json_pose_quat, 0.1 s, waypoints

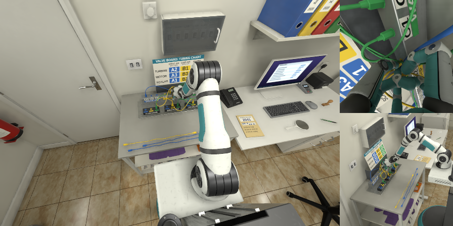R 798 -43 957, 77 6 -63, -23 95 -20, 14, tips 0 -4 144, 26 -8 108, 16 21 108, -6 14 146, 20 7 93. Base. Camera 14 172 1732, 58 -12 -81, -20 -98 0
{"arm": {"position": [0.798, -0.043, 0.957], "rotation": [0.426, -0.151, 0.891, -0.040], "gripper": 0.014, "thumb": [0.000, -0.004, 0.144], "index": [0.026, -0.008, 0.108], "middle": [0.016, 0.021, 0.108], "ring": [-0.006, 0.014, 0.146], "little": [0.020, 0.007, 0.093]}, "base": [0.000, 0.000, 0.000]}

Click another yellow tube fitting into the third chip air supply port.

{"arm": {"position": [0.796, -0.041, 0.948], "rotation": [0.420, -0.137, 0.895, -0.062], "thumb": [0.000, 0.014, 0.131], "index": [0.026, -0.008, 0.109], "middle": [0.016, 0.022, 0.109], "ring": [0.001, -0.005, 0.134], "little": [0.020, 0.007, 0.094]}, "base": [0.000, 0.000, 0.001]}
